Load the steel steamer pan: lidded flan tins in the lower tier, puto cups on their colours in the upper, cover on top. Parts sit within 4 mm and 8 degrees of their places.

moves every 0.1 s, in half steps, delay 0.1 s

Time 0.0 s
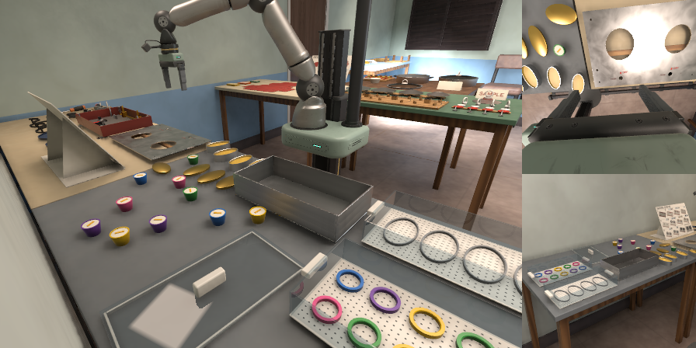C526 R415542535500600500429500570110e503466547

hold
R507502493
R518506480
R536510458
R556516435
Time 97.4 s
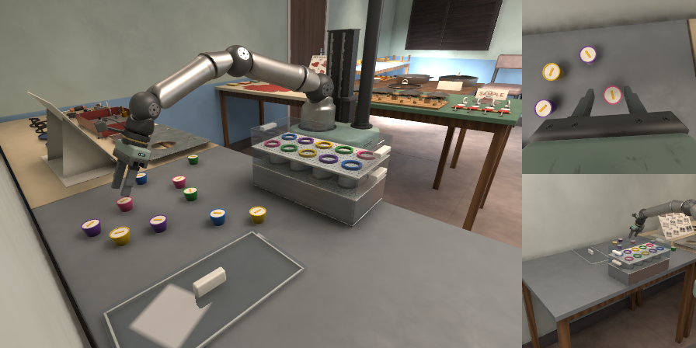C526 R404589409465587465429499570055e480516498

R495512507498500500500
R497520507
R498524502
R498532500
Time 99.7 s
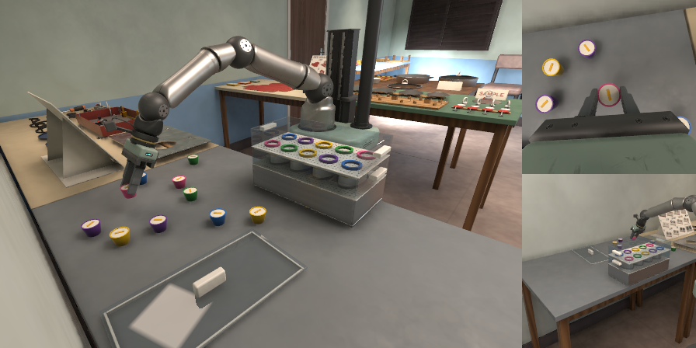C526 R409587412463586466433500575039e484507500

R597436527502528500500e579398506
R600442528500530500500
R604444529500530498500
R606446527502530498500
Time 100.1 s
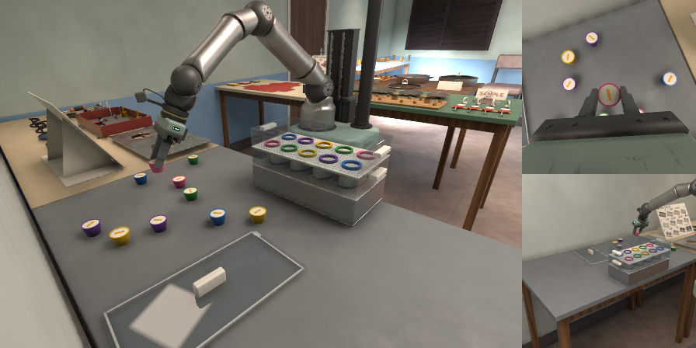C526 R430572419456586475451500587039e501483501

R604448529502532500500
R606450529502532500500
R608448529502532500500
R606448529500532500500
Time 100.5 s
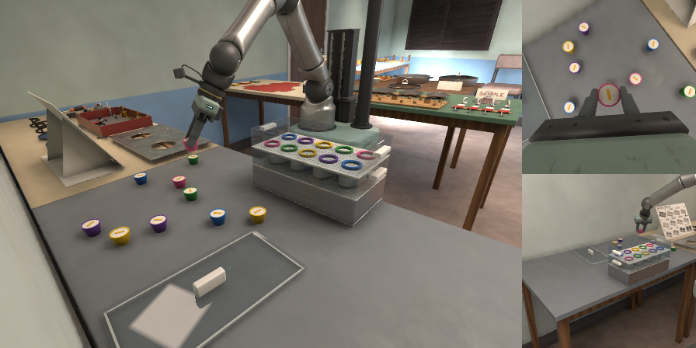C526 R450562424452586485470500595039e522469504

R608450529500532500500
R610452530502532498500
R612462530502532498500
R614474529502532500500
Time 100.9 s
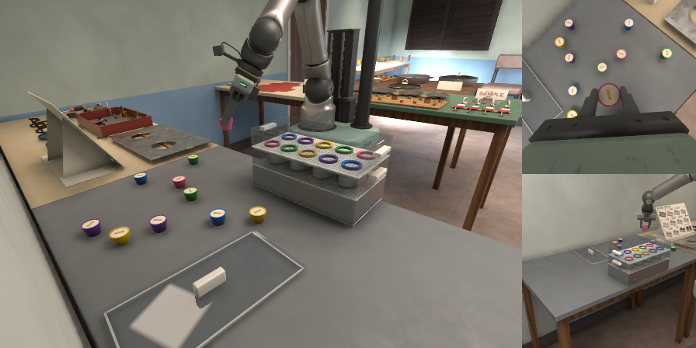C526 R477549432450586498496501600039e537461510

R612502528502532500500
R599534526502528500500e516498497
R567560517502520500500
R532570508500510498500
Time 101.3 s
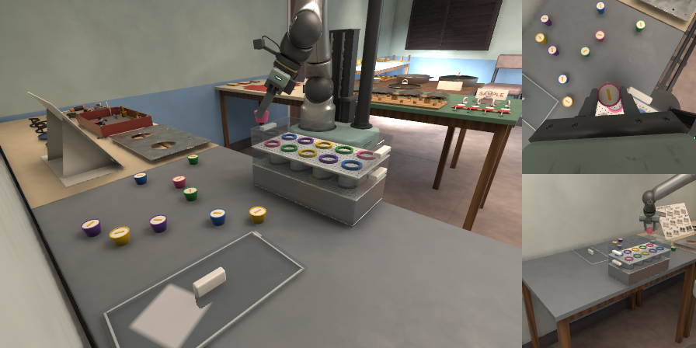C526 R501549439450586510519500598039e545458513

R513558501
R504534501
R502516500
hold
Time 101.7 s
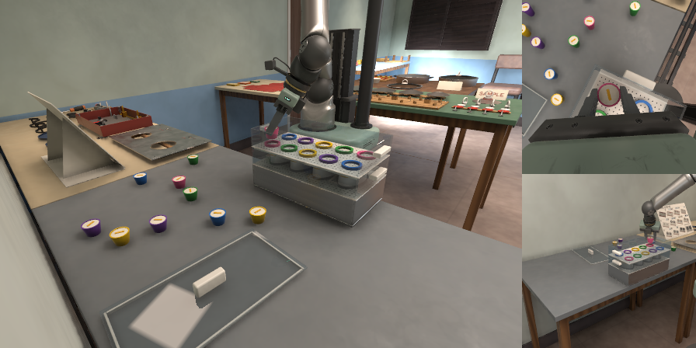C526 R505561440451586512524500597039e544460508

hold
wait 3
R500500498
hold
hold
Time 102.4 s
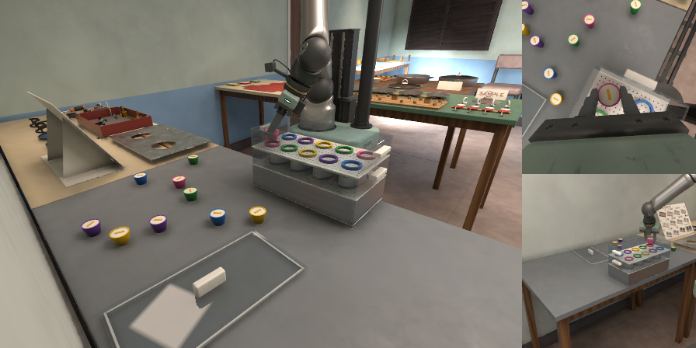C526 R505562440451587512524500597039e544460507

hold
R500506500
R500512500500502502500
R500514500
R500514500
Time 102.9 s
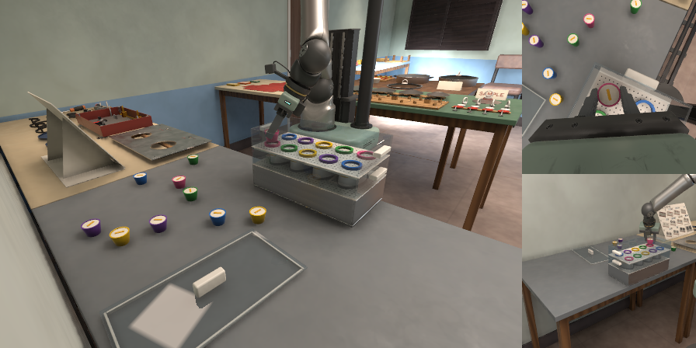C526 R505563440451586512524500597039e543461506

R500512500
R500510500
hold
hold
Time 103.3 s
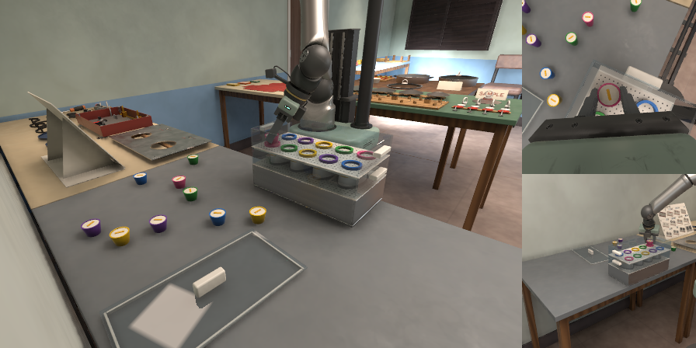C526 R505566440451586512525500597039e543461505

hold
R500500500500500500507
hold
hold
hold
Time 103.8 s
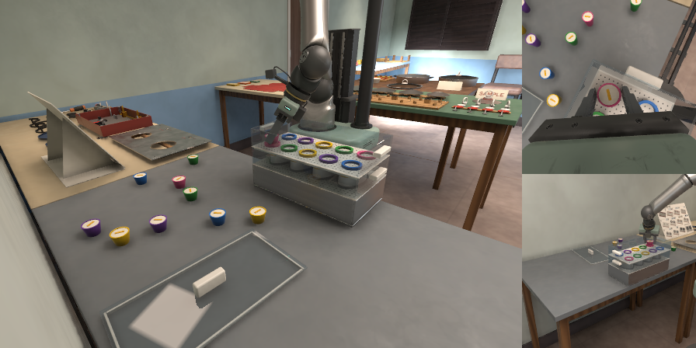C526 R505566440451586512525500597046e543461505

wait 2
R500482500
R500458500
R493424497499504496500
R480404490498510492500
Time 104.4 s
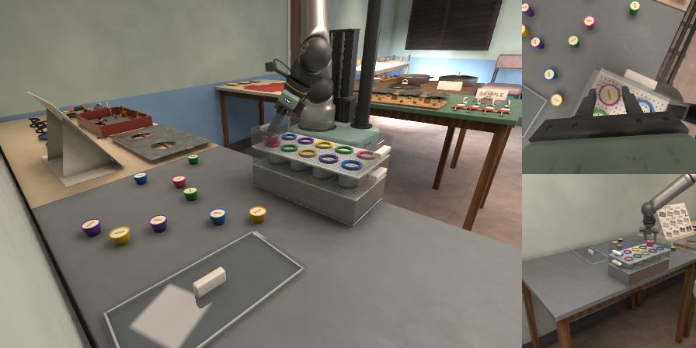C526 R505562440451586512524500597046e544460507

R453430479494524481500
R427472464488538472508
R409512456485546466500
R409538456481548467500
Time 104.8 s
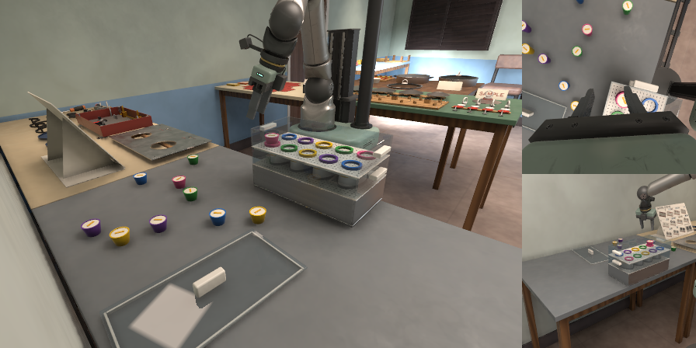C526 R493547434469594515545500589054e539461507

R409548454477546470500
R408548452474546471500e409560466
R406548448470548474500e409564476
R404548449469548478500e414566481
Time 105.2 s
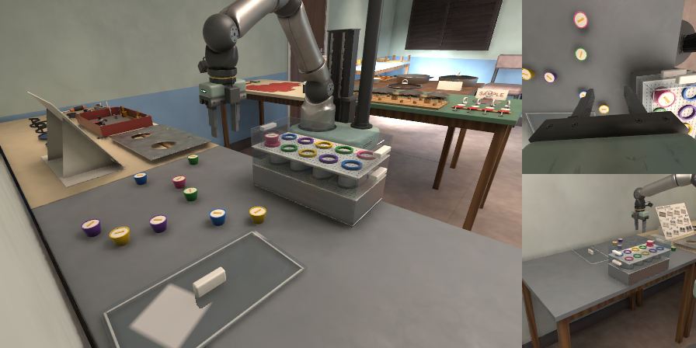C526 R473557423497600504574499567054e521473497

R405548446467548480500
R403546445464548483500
R401546445463548487500
R399544445461548490500
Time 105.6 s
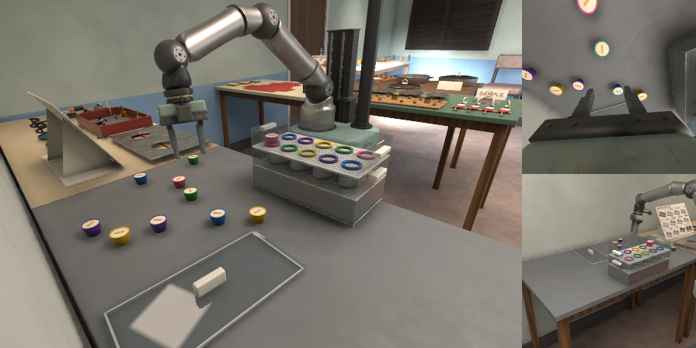C526 R451567411509597478593499536054e503488493

R398544443460548494500
R396544444460548496500
R394542444459548500500
R391544447460548504500
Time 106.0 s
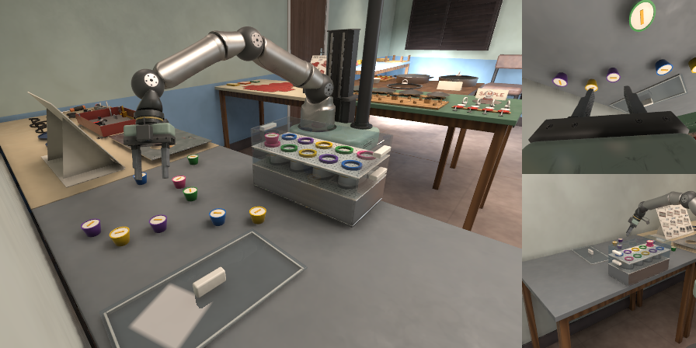C526 R428577399501586449600499500054e491504492

R391544449461548508500
R391544449462548512500
R403542455466544513500
R421540463474536512500
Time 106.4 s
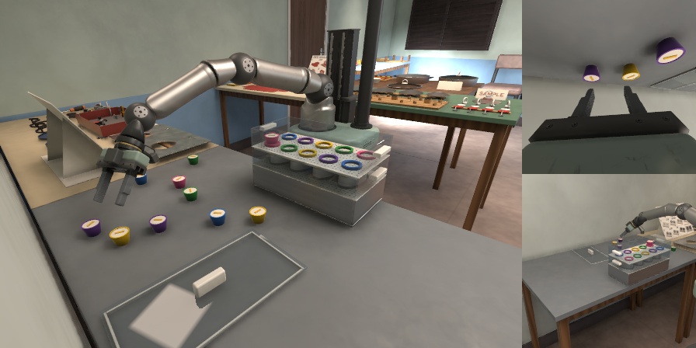C526 R404586388474568431594500465054e484522489

R448532476482524510500
R474524485489512506500
R490512492496506503500
hold
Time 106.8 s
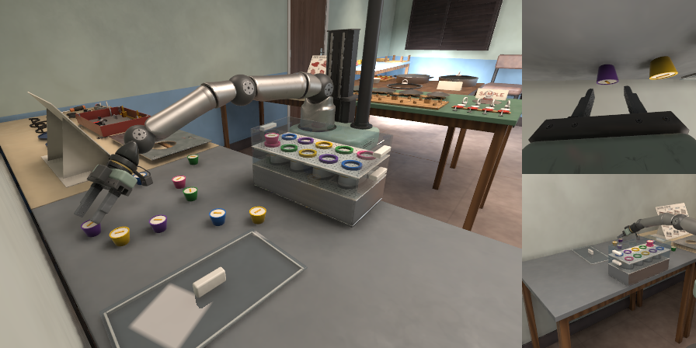C526 R394592383461558428587499451054e483538485

hold
hold
R500514500
R500526500
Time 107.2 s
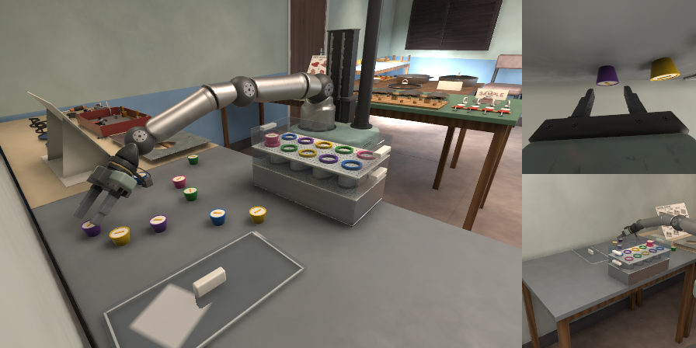C526 R394593383460558429587500451054e483539484

R500528500
R502520500
R500510500
R500504500
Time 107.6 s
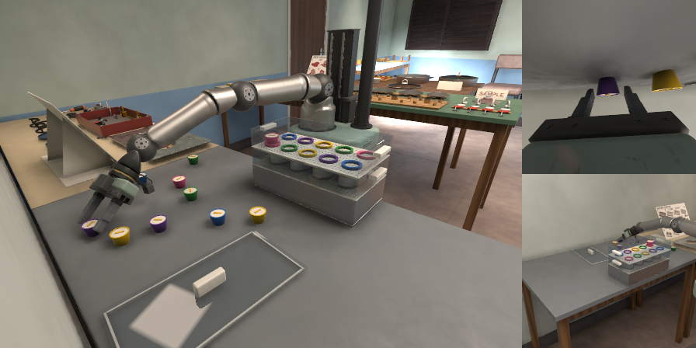C526 R394598383460558429587500451054e483543484

hold
hold
R500500500498500500483
hold
hold
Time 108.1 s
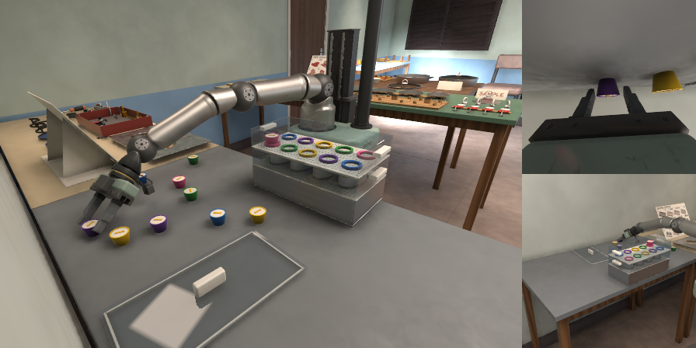C526 R394598383460557428587500451040e483543484

hold
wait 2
R505482503
R511460506
R534430507500492500500
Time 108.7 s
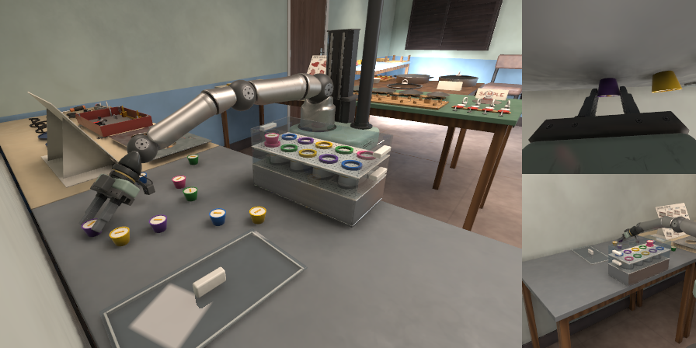C526 R395597383460557428587500451039e483540485

R561418510502482500500e492386551
R589420514500470500500e490390571
R613432511500460500500e490410578
R622438509500456500500
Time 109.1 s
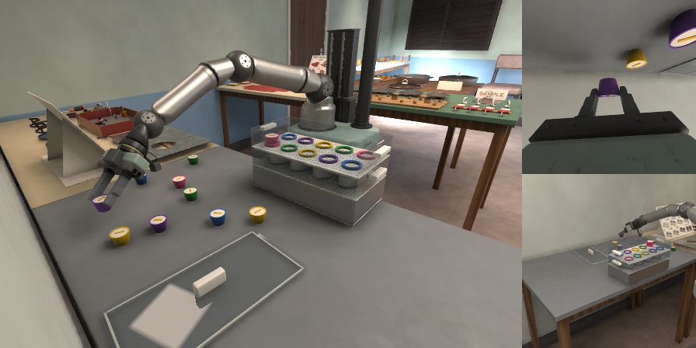C526 R407581386469557424593500462039e481518495

R625438511500454500500
R625442513500456498500
R624444515500458498500
R624448517500462498500
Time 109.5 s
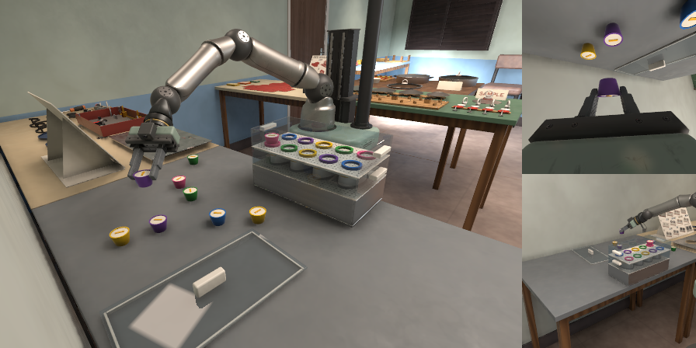C526 R435567389495557418600500494039e481503510

R626452517502466498500
R628456516502470500500
R626460517500474500500
R626466519500480498500e523460532
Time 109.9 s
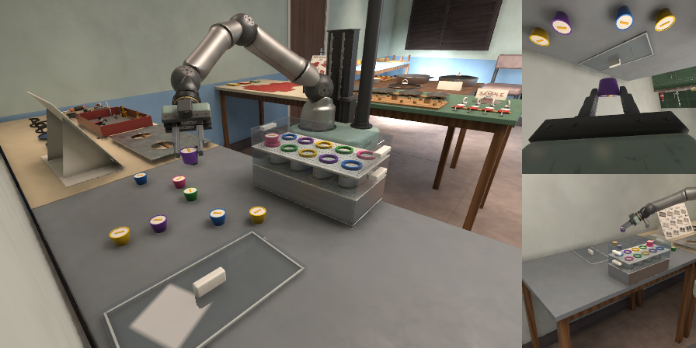C526 R459557392514557419599500517039e486491518

R626468519500484498500
R626470519500486498500
R626474519500488498500
R624476519500490500500
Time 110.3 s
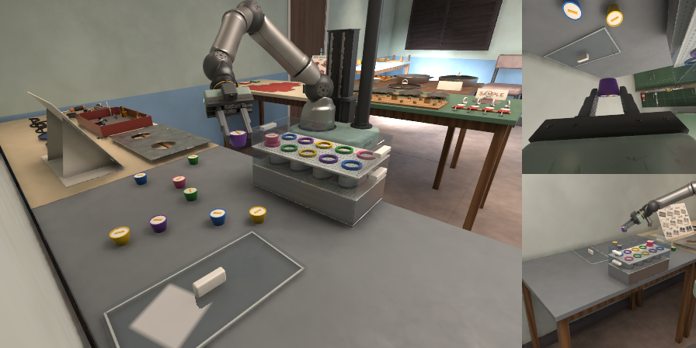C526 R491549397526557422595500532039e492481525

R624476519500492500500
R626476519500492498500
R624482517500492498500
R618508516502492500500
